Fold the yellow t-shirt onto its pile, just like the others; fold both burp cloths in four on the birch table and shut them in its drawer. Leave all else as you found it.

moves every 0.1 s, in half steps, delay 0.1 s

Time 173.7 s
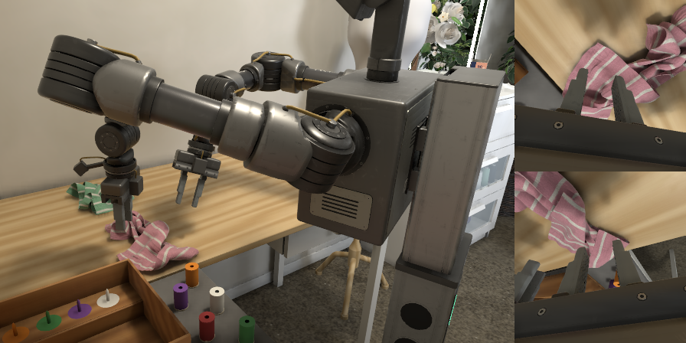C523 R456630496477591466594530516032e506558569 L423631473497600503516497599031e431534416

R489520473487536487500 L493520498497524500500
R490520475487536487500 L495520497497522500500
R491520476486536486500 L495518497497522500500
R491520479486536486500 L494518499499522498500e494524502
R492518483487536487500 L494516499499522498500e494522499
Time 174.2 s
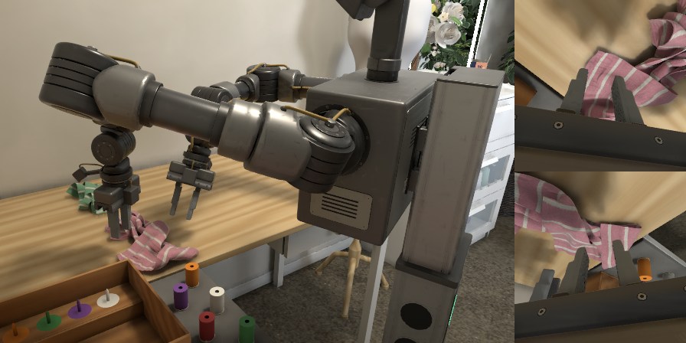C523 R453635490477590463597518483032e504565565 L421636472498600501535499593031e430537418

R493516482487536487500 L496516498499522498500e496520501
R495514484487534484500 L497514500499520498500
R496514485487534484500 L498512501499520498500
R494510489489532486500 L498510501499518498500
R497508493491522492500 L499506498
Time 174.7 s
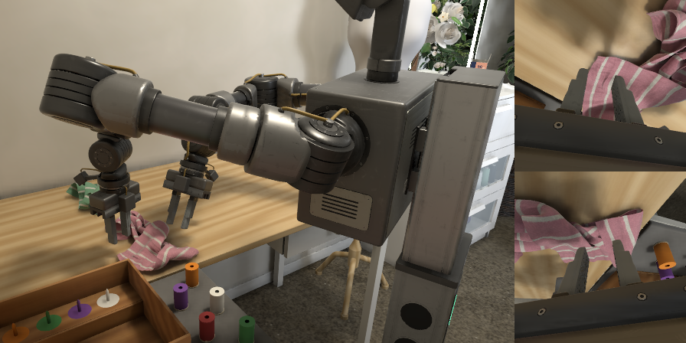C523 R452639486476589461589504455032e504572562 L420640472500600501551499586031e429541419

hold
hold
R501498502500500500500
R501500502
R500500500 L501502502
R500504497502498499500
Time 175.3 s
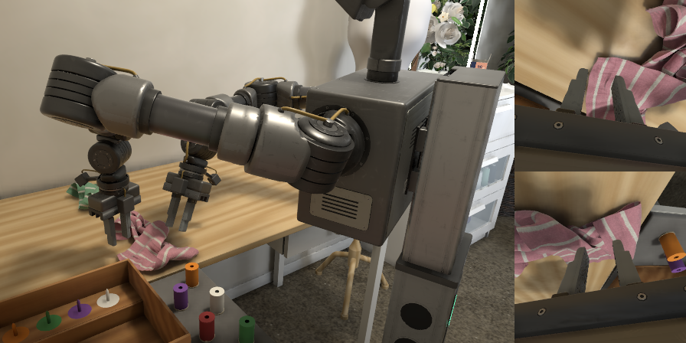C523 R451639485476588460586500449032e504573563 L420640472500600500554500584031e429541419

R501506494504496499500 L501506502
R501510494506494498500 L501510502500502500500
R501514492507494497500 L503516503
R501520492507492497500 L504520505498502501500
R501522492509490495500 L504526505498502501500
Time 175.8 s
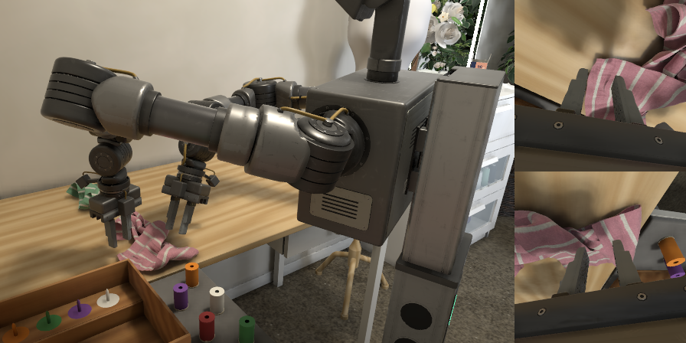C523 R451642484479590462588500452032e502572558 L421643473500600500555500584031e429543420

R499526493509488495500 L503530503
R499528493511488494500 L503530503500502500500
R501528494509490495500 L501532502500504500500
R502526496509490495500 L501530502
R500524500507492497500 L500526500
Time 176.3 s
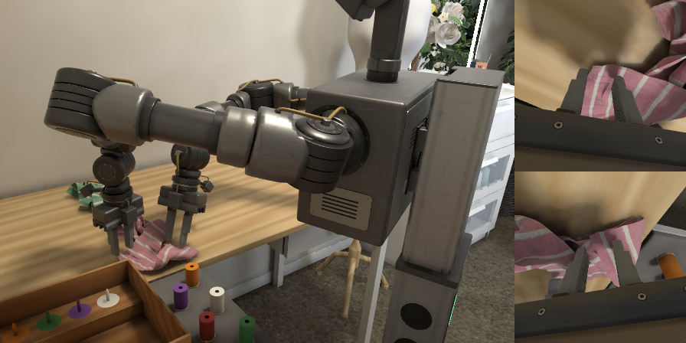C523 R451648482486594468592500460032e500573550 L421650473500600500556500583031e428548423

R500520500507492497500 L501520502
R500514500 L500514500
R502506499503498500497 L501508502
L501504502500502500497
R500502500 L501502502500502500509
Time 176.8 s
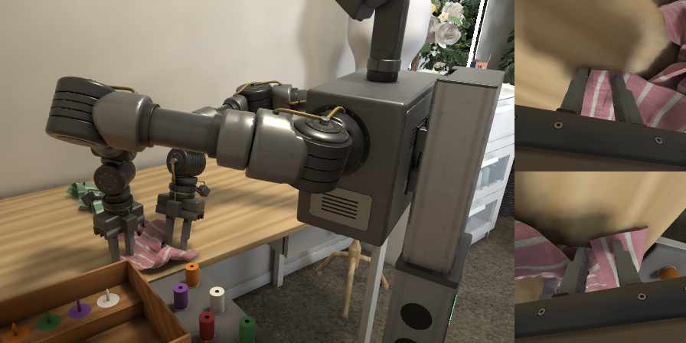C523 R452652482489595471593500464032e499573547 L421654474500600500557500582031e428550423

L500502500500500500490
hold
hold
L502502499500500500509
R501498502500500500503
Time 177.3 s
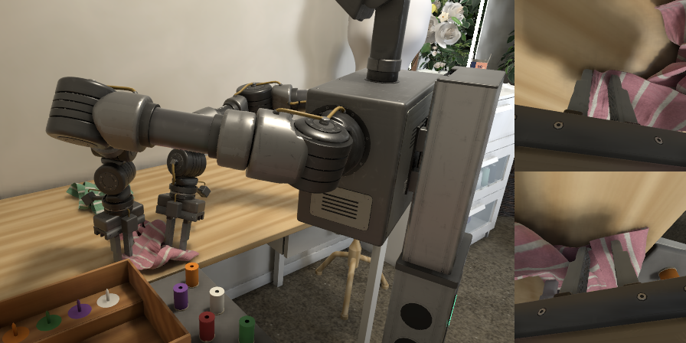C523 R451652482489595471593500464029e499573546 L421654474500600500557500582022e428550423

hold
R500500500
R500500500500500500497
hold
R500500500500500500494 L500502500500500500495
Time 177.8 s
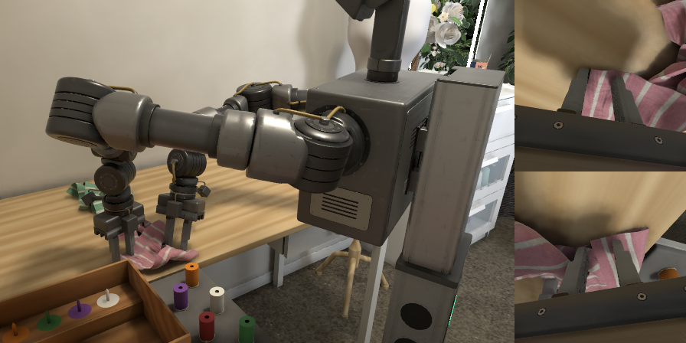C523 R452652482489595471593500464029e499573547 L421654474500600500557500582030e428550423

R501500502 L501502502
R503500500500500500496 L503504503499500498490
R504500502
R504500499499500498495 L503504503498500501497
R503500500 L503504503
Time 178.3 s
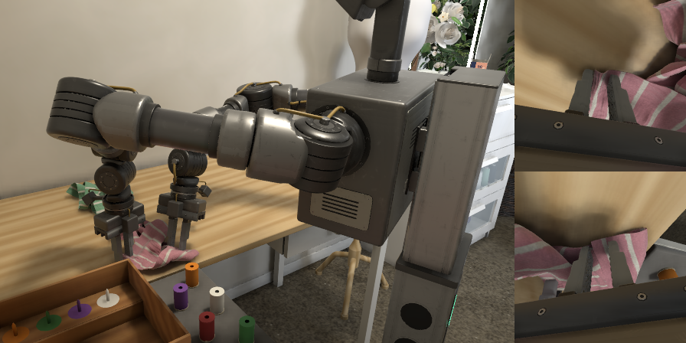C523 R452652482489595471593500464017e499573547 L422654474500600500557500582017e428550424

R503500500500500500496 L503504503500500500495
L504504505
R503500500500500500497 L503504503499500498497
R503500500 L504504505
R504500502500500500497 L503504503498500501497
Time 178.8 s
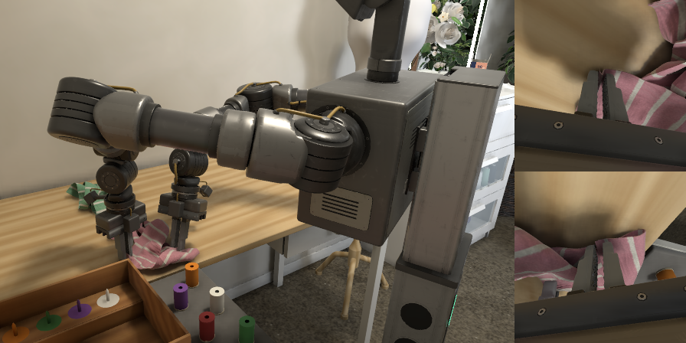C523 R453652482489595471593500464009e499573548 L422654475500600500557500582008e428550425

R504500502 L504504505
R504500502500500500495 L503504503500500500500
L504504505
R501502502
hold
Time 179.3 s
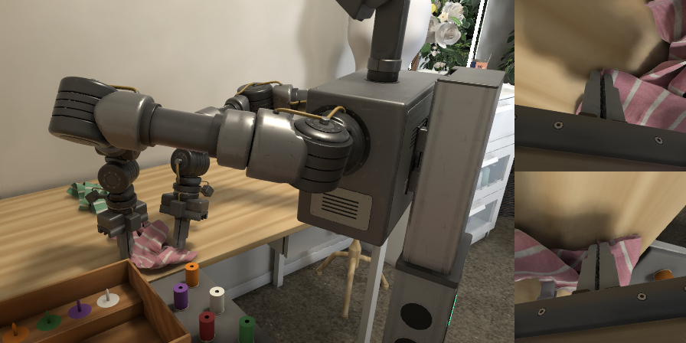C523 R454652483489595471593500464002e499573549 L423654476500600500557500582003e428550425

hold
R500500500
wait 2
R500494500 L501498502
R502488499 L501490502
R502482499e497480500 L500482500
R502478499 L502474499
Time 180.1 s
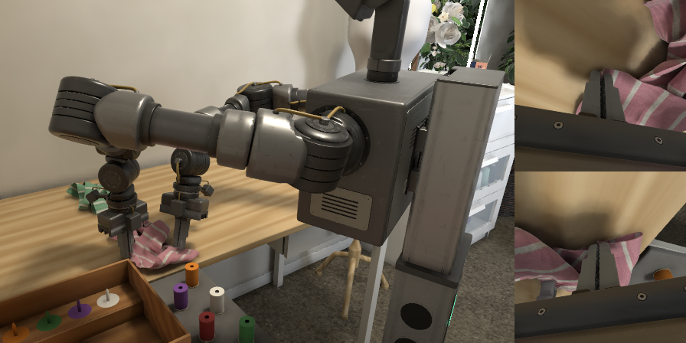C523 R454650482489595471593500464002e499572549 L423653476500600500557500582003e428549425

R502474499 L502470499
R503474497 L500470500
R503474497 L498470501
R502476499 L501472502
R502478499 L501476502
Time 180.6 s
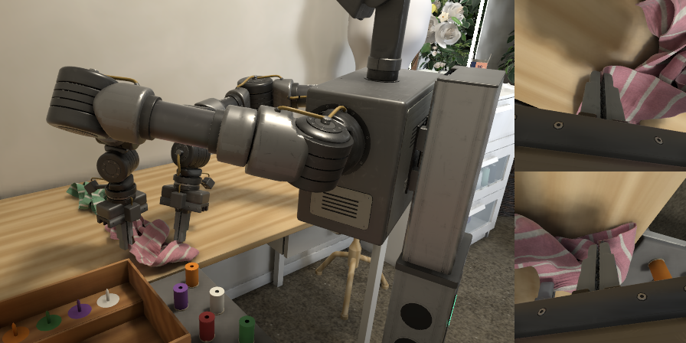C523 R454645482489595471593500464002e499568549 L423646476500600500557500582003e429545424

R502484499 L500482500
R502490499 L500490500
hold
hold
hold
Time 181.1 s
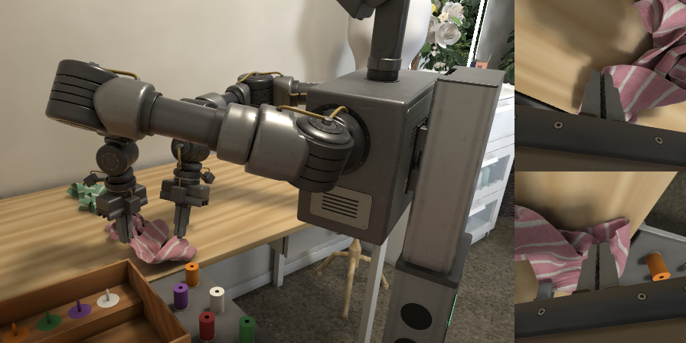C523 R454642482489595471593500464002e499566549 L423643476500600500557500582003e429543423

R501492502502500499500 L499492498500496500500e503488500
R500484503502502499500 L496484498500492500500
R501476504502504499500 L496474498500488500500
R504474505502506499500 L496472498500488500500
R503470507502506496500 L494470499500488500500
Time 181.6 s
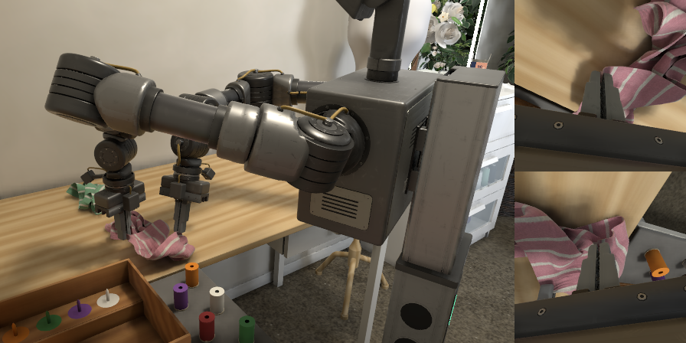C523 R455638483489596473593500462002e499564549 L422639476500600500552500586003e430540423

R503468507502506496500e498468501 L494468499500486500500
R503464507502506496500e501454504 L494464499500486500500
R505464509503508497500e503450503 L494462499500484500500
R506460511502508499500e505450506 L496460501500484500500
R506456513502508499500e506450508 L497456503500484500500
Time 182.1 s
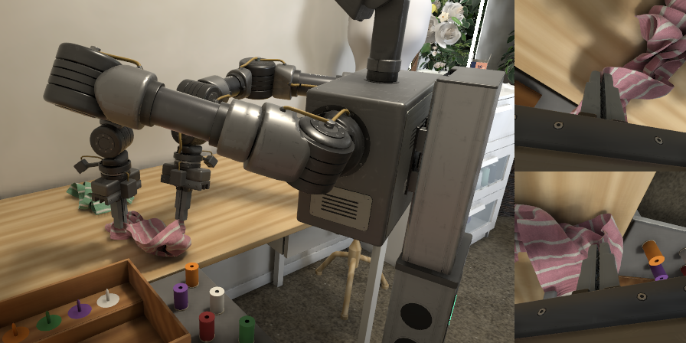C523 R455630485490596475590498456002e499554550 L421631476500600500541500591003e431535421

R508456517502508496500e508454509 L497454503498482501500
R508454517502508496500 L498452504500482500500
R509452518502508496500 L499450506500482500500
R511450520503508497500e513454513 L501450507500482500500
R513448523503508497500e516440510 L502448509500482500500
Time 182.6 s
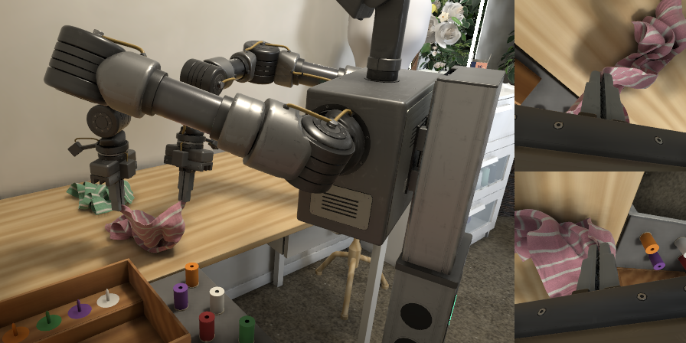C523 R457619489490597477587497451002e501544553 L420619477500600500527500596003e433529420

R516446526503508497500e518442513 L503444510500480500500
R515444529503510497500e520446515 L504444512500480500500
R517444530503510497500e524442514 L507444515500480500500e518458513
R516444533503510497500e525440516 L508444517499480498500e524450517
R518444535502510496500e528446519 L511440517498480501500e525450518
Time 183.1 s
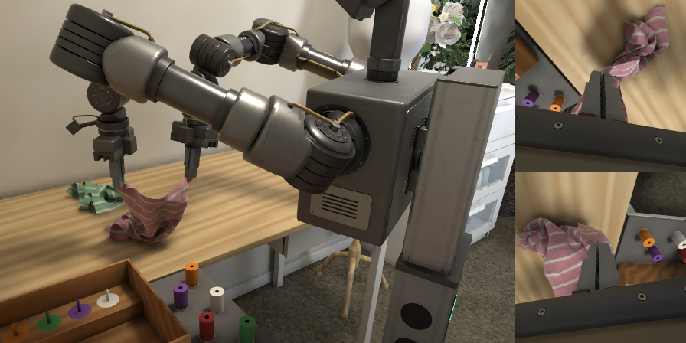C523 R461605496490598481583497444002e507530556 L421606480500600500511500599003e437520422

R522442537502510496500e532442518 L513440520500478500500e524460517
R523442538503510497500e535440518 L516442523500478500500e525458518
R524442540503508497500 L517442525500478500500e530454522
R524444542503508497500 L518442526500480500500e530456525
R525444544503510497500e541448519 L520444528500480500500e530460525
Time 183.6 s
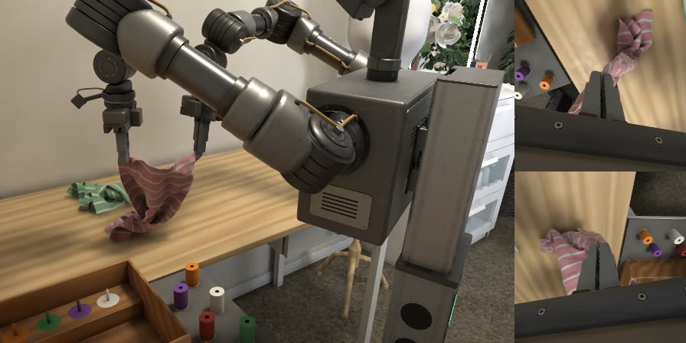C523 R466592505491598483578497438002e515517562 L425592485500600500493500600003e443510427

R526442546505510496500e547442517 L521444529500480500500e536456525
R528444547505510496500e548448518 L524444530500480500500e535458528
R529446546503510497500e543460522 L525444531500480500500e534466529
R529446549503510497500e546460522 L526446533500480500500e532468531
R527448550503510497500e554452516 L527448537500480500500e541464532
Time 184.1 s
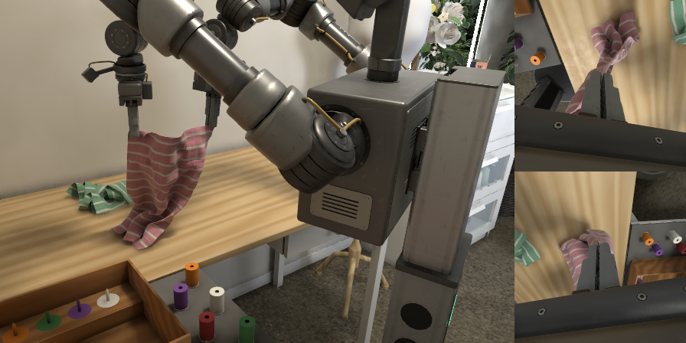C523 R472578516492599487572497431002e525506567 L430579493500600500476500597003e451501433

R530450550503508497500e554454513 L529450536500480500500e542466533
R530452550503508497500e551462516 L530450535500480500500e539472533
R530452547503508497500e548466515 L529452533500482500500e533478532
R528456547503510497500e552460507 L528456534500482500500e536476532
R528458547503510497500e552462504 L528460534500482500500e543474532
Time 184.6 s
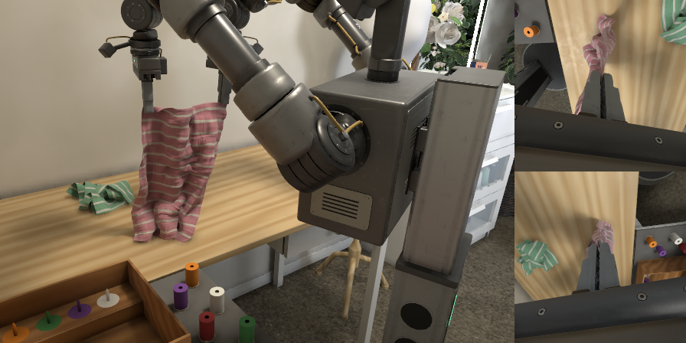C523 R479567528493599490567498426002e538496570 L437567501500600500461500592003e460494441

R528460547503508497500e549470507 L529460533500484500500e543476532
R528462544503508500500e542476507 L529462533500484500500e539482533
R525462541503508500500e544472503 L526464533500484500500e539484533
R524468540503508497500e545470495 L524468530500484500500e541484529
R522468537503506497500e541474493 L523470528500486500500e540486527
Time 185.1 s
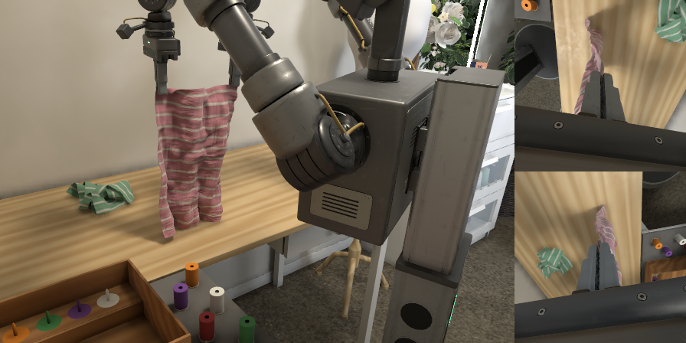C523 R485558539493599492562499422002e549489571 L443558509500600499449500586003e470489449

R520472535503506497500e534482498 L523472525500488500500
R519474531503506500500 L522474524500488500500
R517478530502506499500 L520476522500488500500
R514480527503506500500 L516482520502488499500
R510488515 L510488512
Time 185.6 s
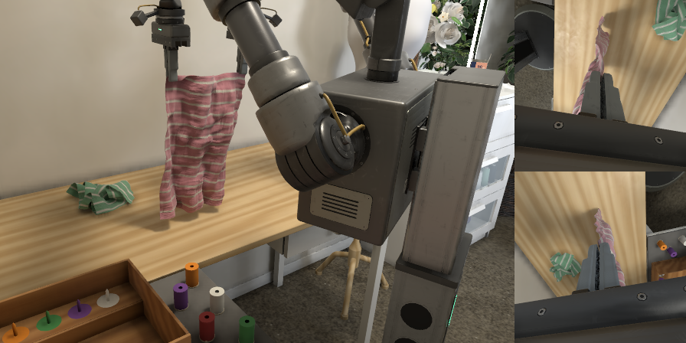C523 R490552546493600494558499419002e556485571 L448552515500600500440500580003e477487455

hold
hold
hold
hold
hold
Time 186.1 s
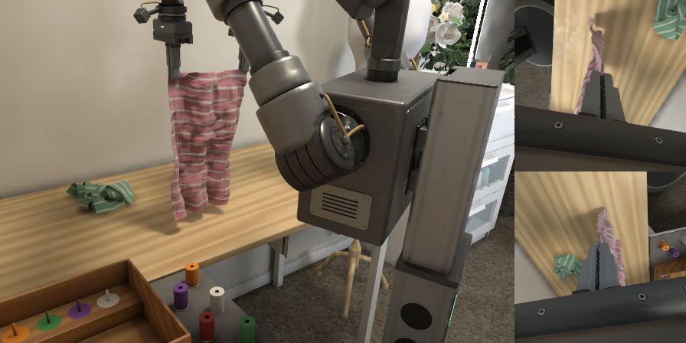C523 R490551547493600495558500418002e556485571 L449552515500600500440500580003e478487456

hold
R500500500
hold
hold
hold
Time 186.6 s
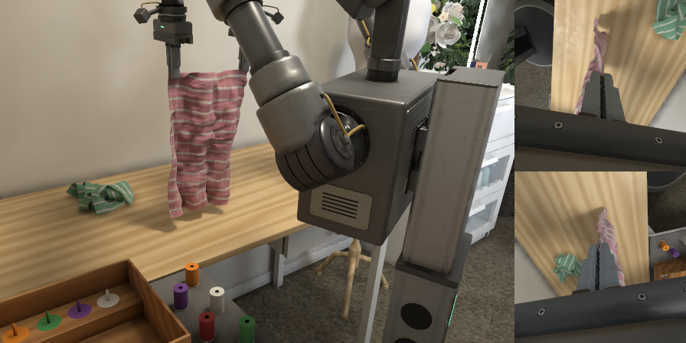C523 R490552547493600495558500418002e556485571 L449552516500600500440500580003e478487456

hold
hold
hold
hold
hold
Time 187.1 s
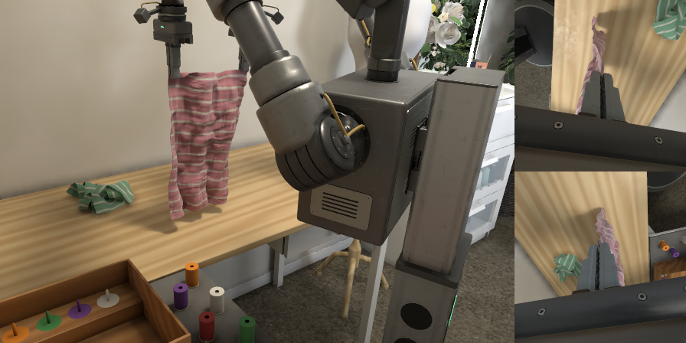C523 R490552547493600495558500418002e556485571 L449552516500600500440500580003e478487456

hold
hold
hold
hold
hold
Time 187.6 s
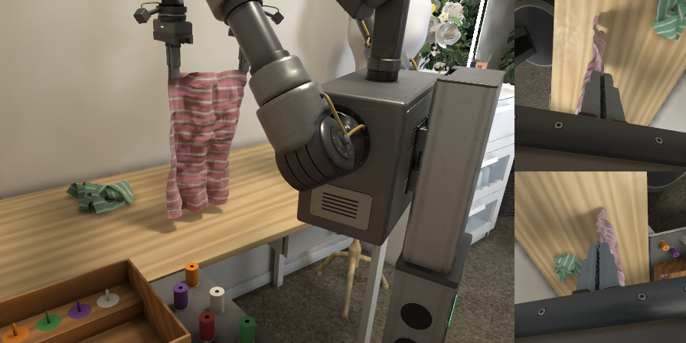C523 R490552547493600495558500418002e556485571 L449552516500600500440500580003e478487456

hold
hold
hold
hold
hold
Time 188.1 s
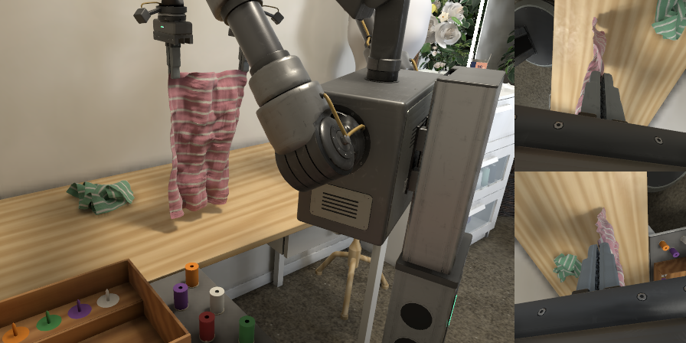C523 R490552547493600495558500418002e556485571 L449552516500600500440500580003e478487456

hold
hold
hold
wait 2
B499500498
B493500488
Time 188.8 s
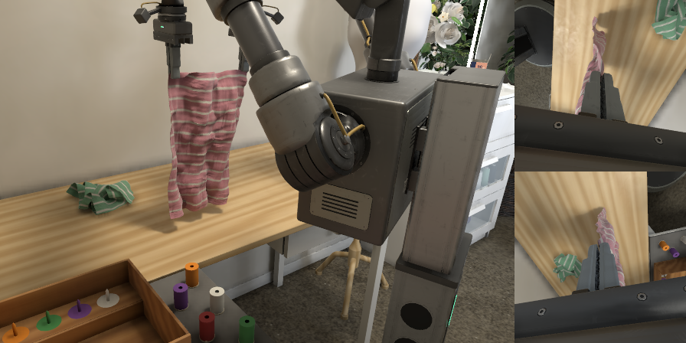C523 R490552547493600495558500418002e557485571 L449552516500600500440500580003e478487456

B484500471
R507498499 L508498501 B474501452
R513496500 B467502439
L514494502 B464502434
R506498501 B464502435
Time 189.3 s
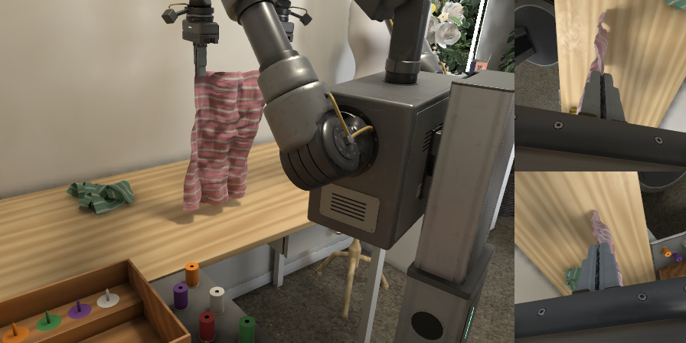C523 R517552552492600496543500410002e586485564 L471552528500600500454500589003e489488464

B468502442
L493502498500500500500 B475501455
L492502499 B484501473
R493500501
R491502502499500498500
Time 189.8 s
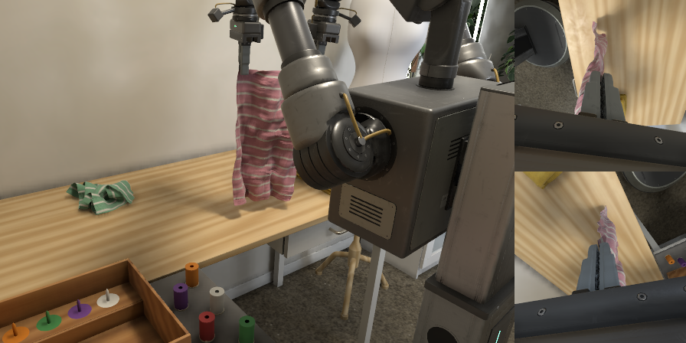C523 R540551551491600498530500405002e610485555 L491551534499600500467500594003e500487469

L491504502
hold
hold
hold
R502498499
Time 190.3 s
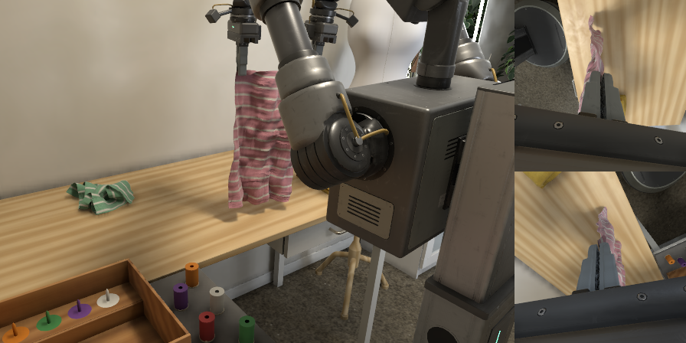C523 R539551552492600497530500405002e609485555 L489552534500600500467500594003e499487469

hold
hold
hold
hold
hold
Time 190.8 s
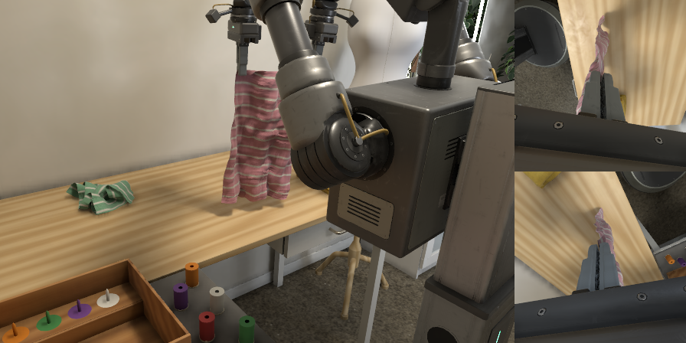C523 R538551552492600497530500405002e609485555 L489552534500600500467500594003e499487469

hold
hold
hold
hold
hold
